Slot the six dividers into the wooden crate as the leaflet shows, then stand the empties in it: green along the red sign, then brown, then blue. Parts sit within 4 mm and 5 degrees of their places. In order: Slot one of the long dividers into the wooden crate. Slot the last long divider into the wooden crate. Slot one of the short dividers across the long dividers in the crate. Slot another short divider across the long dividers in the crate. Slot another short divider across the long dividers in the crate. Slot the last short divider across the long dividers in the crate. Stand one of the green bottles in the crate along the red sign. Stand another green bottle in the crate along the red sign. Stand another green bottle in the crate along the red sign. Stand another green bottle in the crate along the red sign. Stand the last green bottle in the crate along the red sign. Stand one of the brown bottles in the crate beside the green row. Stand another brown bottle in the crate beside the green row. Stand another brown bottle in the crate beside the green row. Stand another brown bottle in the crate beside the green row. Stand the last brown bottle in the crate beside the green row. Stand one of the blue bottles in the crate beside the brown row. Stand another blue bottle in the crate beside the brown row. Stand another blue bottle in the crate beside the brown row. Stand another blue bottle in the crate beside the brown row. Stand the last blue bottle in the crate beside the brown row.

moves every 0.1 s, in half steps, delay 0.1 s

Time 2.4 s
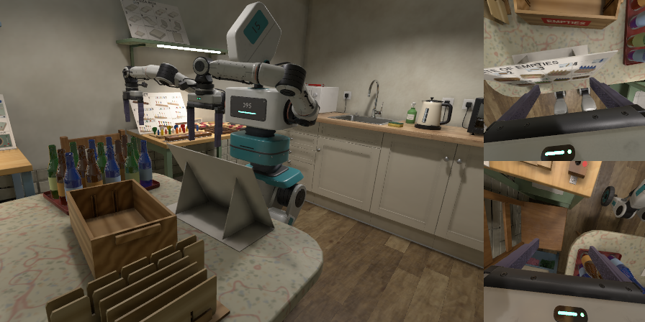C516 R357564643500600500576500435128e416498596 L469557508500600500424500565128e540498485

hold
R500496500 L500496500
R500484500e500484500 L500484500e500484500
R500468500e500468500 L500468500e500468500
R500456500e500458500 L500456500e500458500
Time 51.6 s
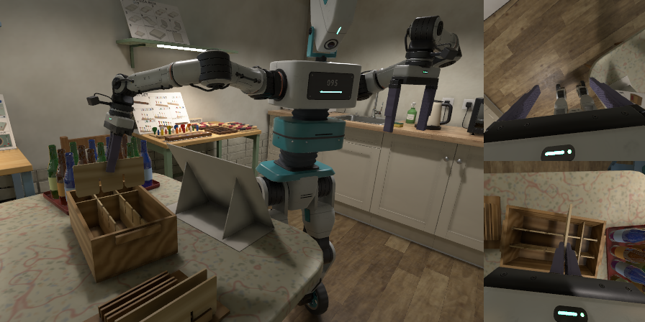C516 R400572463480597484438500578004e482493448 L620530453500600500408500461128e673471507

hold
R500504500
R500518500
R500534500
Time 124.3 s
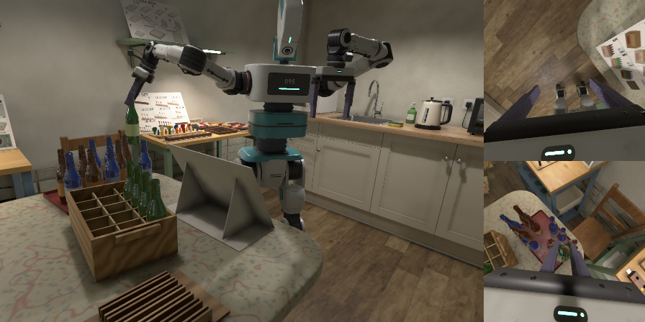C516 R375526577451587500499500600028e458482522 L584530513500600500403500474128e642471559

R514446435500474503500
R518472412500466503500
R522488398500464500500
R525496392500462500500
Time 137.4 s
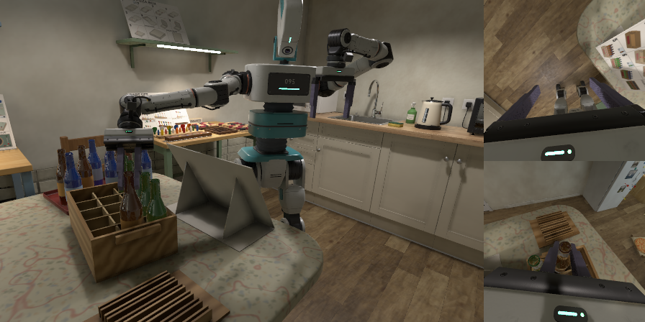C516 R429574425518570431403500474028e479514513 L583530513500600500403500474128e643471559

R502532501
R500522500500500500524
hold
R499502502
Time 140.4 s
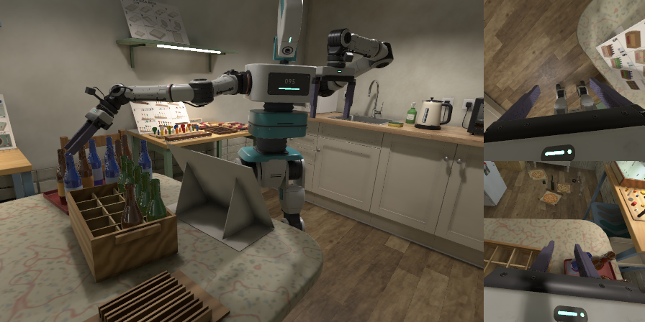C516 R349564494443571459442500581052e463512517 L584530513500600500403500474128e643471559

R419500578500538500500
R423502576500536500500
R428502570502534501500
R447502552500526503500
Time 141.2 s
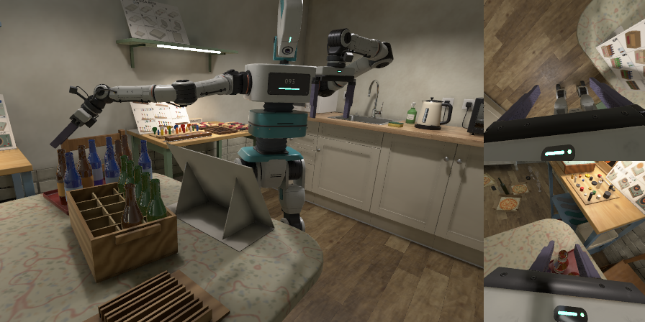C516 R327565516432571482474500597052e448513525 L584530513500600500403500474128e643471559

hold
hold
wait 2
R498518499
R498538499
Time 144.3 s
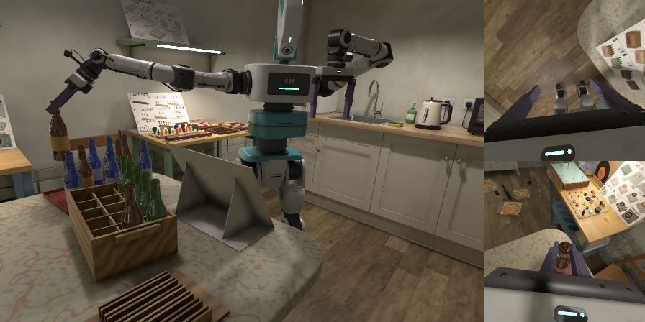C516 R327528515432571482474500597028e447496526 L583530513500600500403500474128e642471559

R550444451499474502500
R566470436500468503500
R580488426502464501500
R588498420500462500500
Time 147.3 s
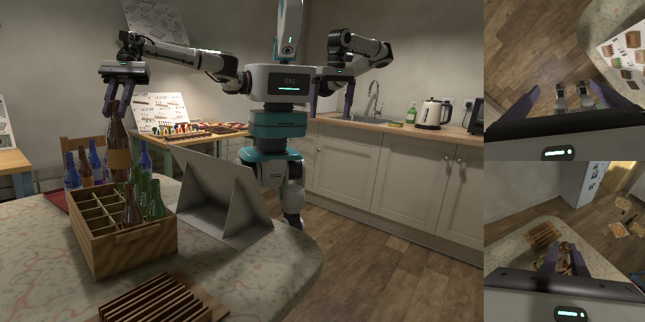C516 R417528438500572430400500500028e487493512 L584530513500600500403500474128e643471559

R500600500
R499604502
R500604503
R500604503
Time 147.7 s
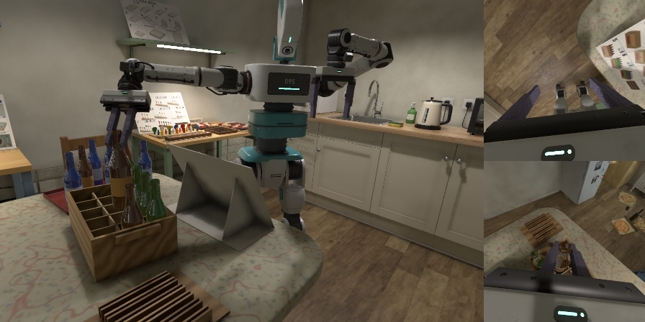C516 R417551438501572431400501500028e487504511 L584530513500600500403500474128e643471559

R502600501
R499592502
R499572502
R502552501
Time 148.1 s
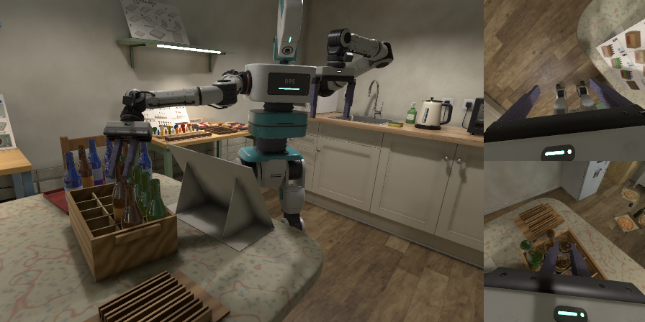C516 R417572438501573431400501500028e486515512 L584530513500600500403500474128e643471559

R502532501
R502522501500500500524
R499510502
hold
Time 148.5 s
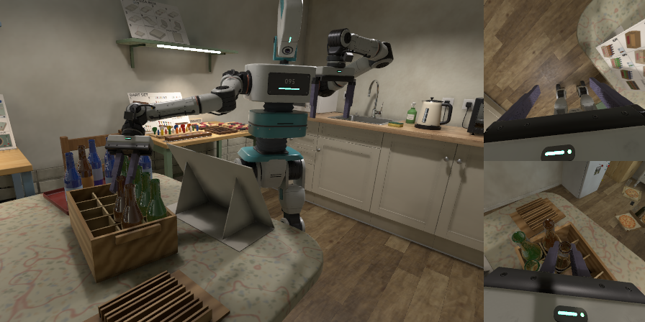C516 R417579438500572431400501500029e486518512 L584530513500600500403500474128e643471559

R500504500
hold
hold
hold
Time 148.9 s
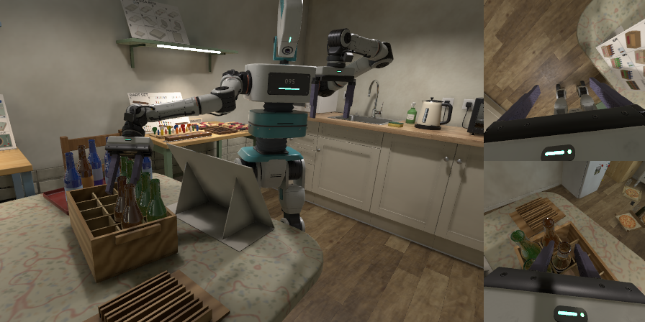C516 R417580439501572431400501500052e486518512 L584530513500600500403500474128e643471559

R500468500
R497436503
R487426515500508500500
R471436533500516500500
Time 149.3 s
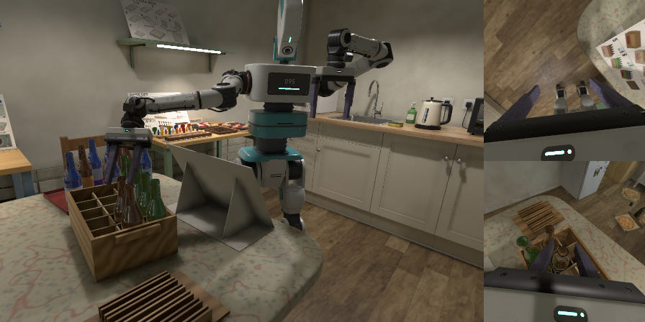C516 R416569440499572431400501503052e487512512 L584530513500600500403500474128e643471559

R453460552500526500500
R437486567500534500500
R432500573500536500500
R432502576500538500500
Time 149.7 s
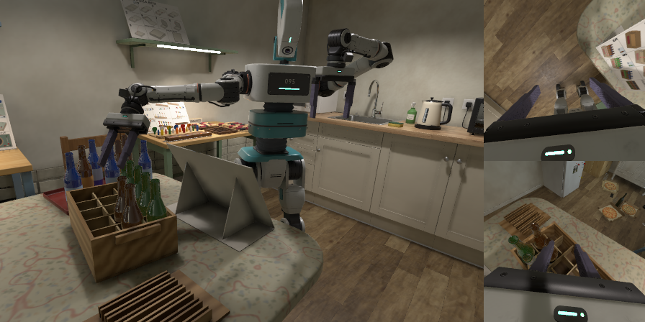C516 R401564456480572434404501530052e489510511 L584530513500600500403500474128e643471559

R430502577500538500500
R432502579500538500500
R431502580502538501500
R431500580502538501500
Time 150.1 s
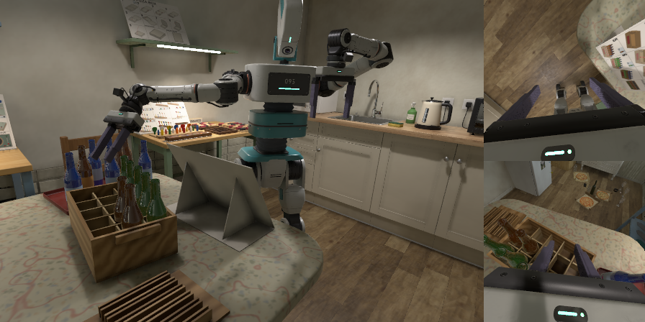C516 R386564473462572442417501556052e487511511 L584530513500600500403500474128e643471559

R432500579499538502500e483498501
R433502580499538502500e480496501
R432502581502538501500
R433500580502538501500
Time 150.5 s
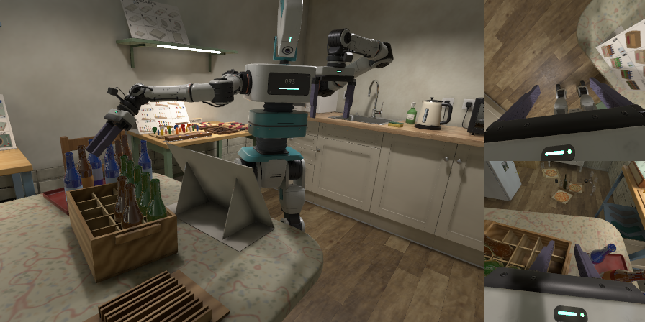C516 R371564491446572455436501577052e482510512 L584530513500600500403500474128e643471559

R433500580502538501500
R435500581500538500500
R435502581499538502500
R436502583500538503500
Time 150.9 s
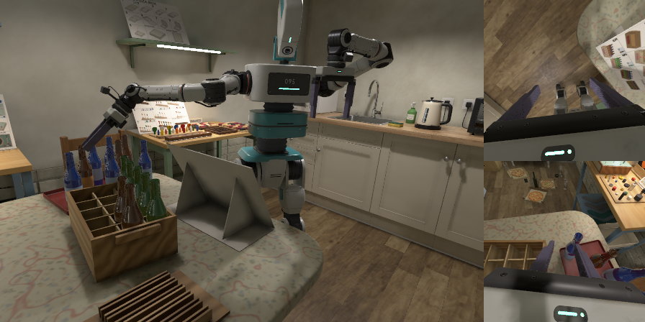C516 R358564506437571470458501591052e474511513 L584530513500600500403500474128e643471559

R436500583502538501500e455494512
R436500583502538501500e454490513
R440500578502536501500e452498516
R447500570500534500500
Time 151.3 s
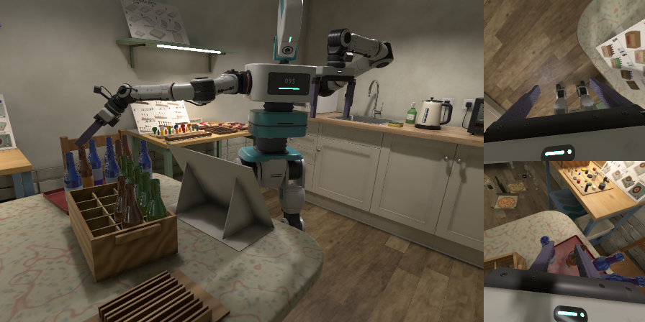C516 R344565524430571490485500599052e464510516 L584530513500600500403500474128e643471559

R460500553499526502500
R474502536500516503500
R486504519502510501500
R492504509
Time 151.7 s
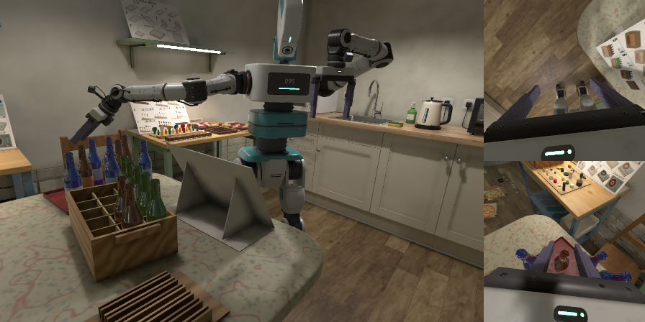C516 R337565533429571500500500600052e459511519 L584530513500600500403500474128e643471559

hold
hold
hold
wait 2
R500520500
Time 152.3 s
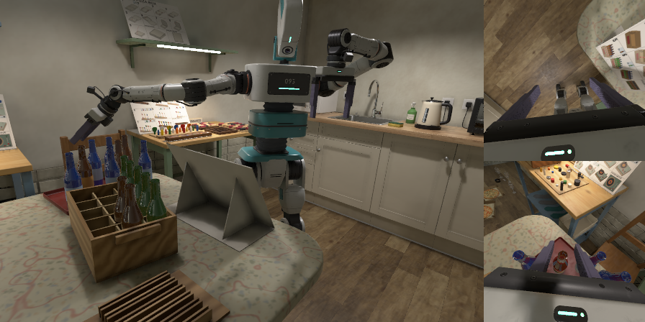C516 R337565533429571500500500600052e458511519 L584530513500600500403500474128e643471559

R500538500
R500546500
R500548500
R500544500
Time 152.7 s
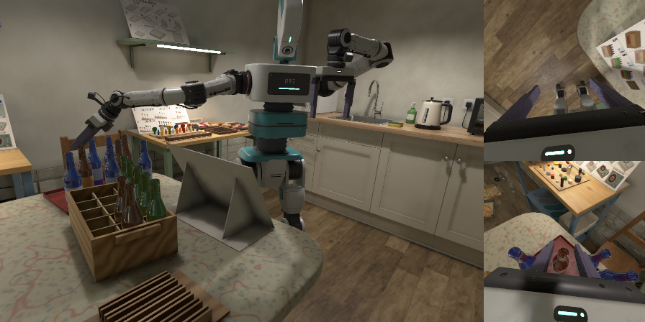C516 R337575533429571500500500600052e458516520 L584530513500600500403500474128e643471559

R500534500500500500460
R500520500500500500460
R500508500500500500460
R500502500
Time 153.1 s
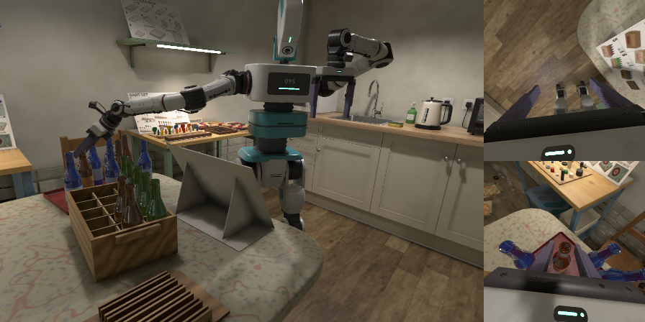C516 R337580533429571500500500600052e457518520 L584530513500600500403500474128e643471559

R500500500500500500460
R500500500500500500472
hold
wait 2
R501468498
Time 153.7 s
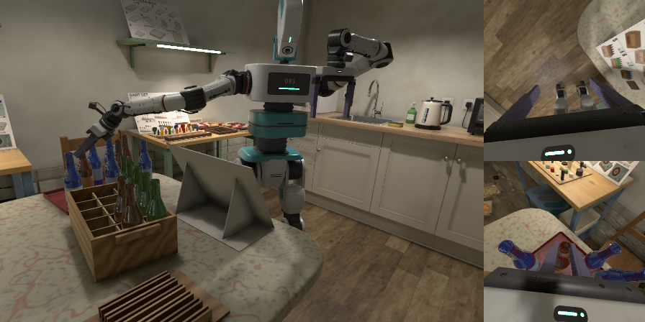C516 R337579533429571500500500600028e457518520 L584530513500600500403500474128e643471559

R503436497
R508412491500494500500
R514402481500484500500
R521402470500474500500
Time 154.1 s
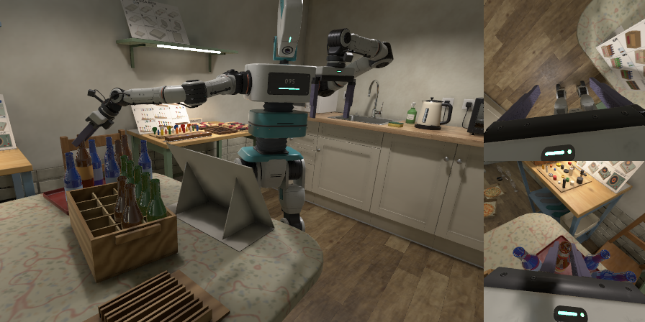C516 R339562531430571496494500600028e459510518 L584530513500600500403500474128e643471559

R524406463499466502500
R528408458500462503500
R531412455500462503500
R535420451499462502500
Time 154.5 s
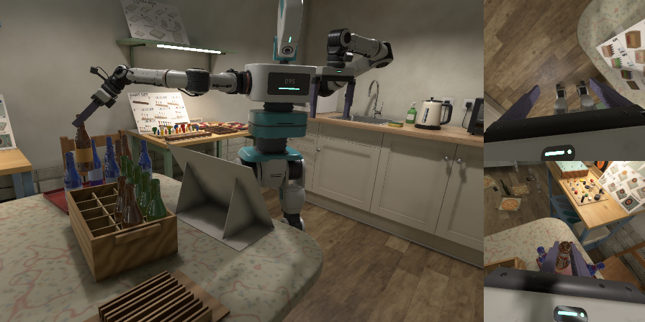C516 R345542522433571477468500595028e462500517 L584530513500600500403500474128e643471559

R540428447500462500500
R548442438500462500500
R556458429500462500500
R561472423499462502500
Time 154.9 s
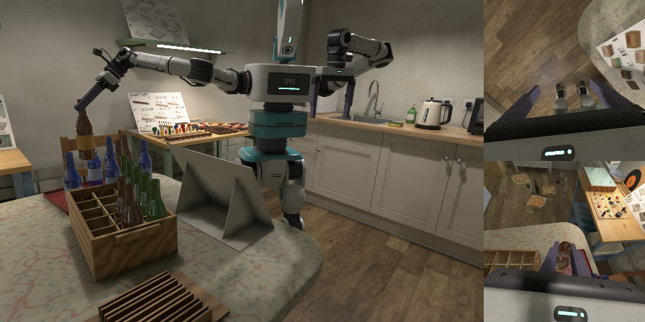C516 R356530509443571459442500582028e466493516 L584530513500600500403500474128e643471559

R567480420499462502500
R569482420500462500500
R571482418500462500500
R568482419500462500500
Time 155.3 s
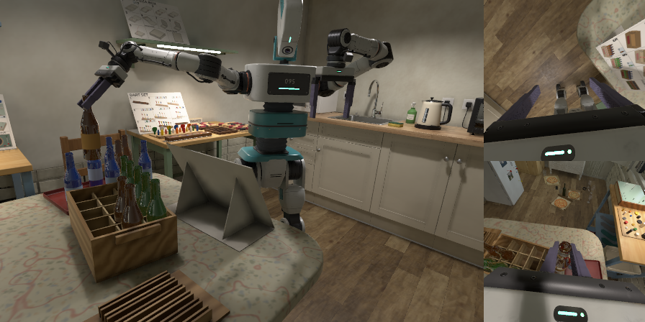C516 R373525489458570443419499559028e473489514 L584530513500600500403500474128e643471559

R569484420498462499500
R571484421498462499500
R571482421500462500500
R571482421500462500500
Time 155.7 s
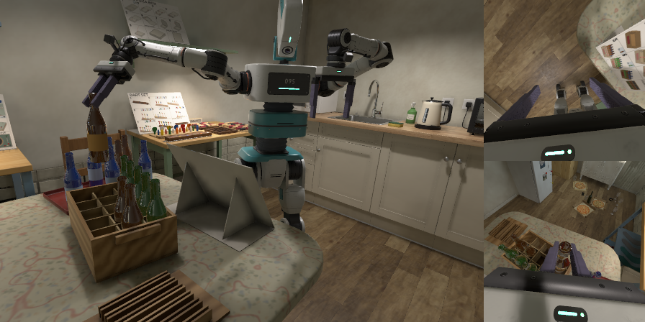C516 R386522474474571434407500536028e478487514 L584530513500600500403500474128e643471559

R571482424500462500500
R568484427500462500500
R565488432500464500500
R550498448498474499500
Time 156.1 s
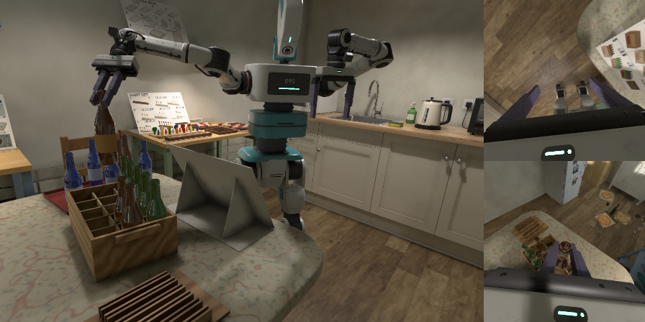C516 R403519456496571430400500506028e479485514 L584530513500600500403500474128e643471559

R532506467497482500500
R517510483
R505510494500498500500
hold
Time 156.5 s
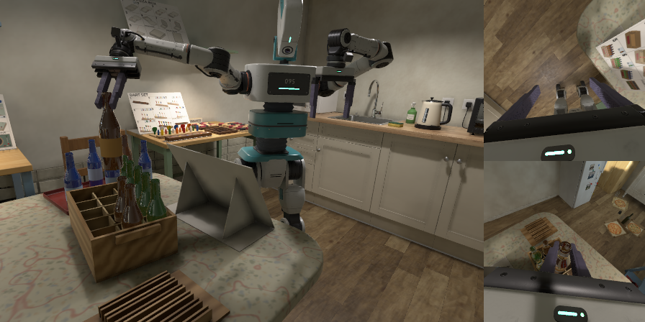C516 R406521453500570429400500500028e480486514 L584530513500600500403500474128e643471559

R500500500
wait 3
R500520503
R500544503
R500570503
